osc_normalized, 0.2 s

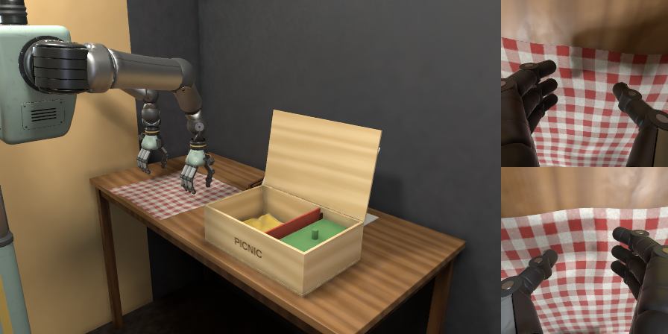R 597 1 866, -3 -1 -100, -100 0 3, 65, tips 0 -42 145, 23 40 147, 0 40 147, -23 41 146. L 594 317 863, -2 0 -100, 100 0 -2, 67, tips 0 44 145, 23 -41 146, 0 -40 146, -23 -41 147. Base. Camera -266 -1195 1437, 65 69 -32, 73 -69 0

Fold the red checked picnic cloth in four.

[0.003, -0.001, -0.065, 0.000, 0.000, 0.000, -0.04, 0.000, 0.000, 0.000, 0.000, 0.000, 0.000, 0.000, 0.000, 0.000, 0.000, 0.000, 0.000, 0.004, 0.014, -0.083, 0.000, 0.000, 0.000, -0.05, 0.000, 0.000, 0.000, 0.000, 0.000, 0.000, 0.000, 0.000, 0.000, 0.000, 0.000, 0.000, 0.000, 0.000, 0.000]
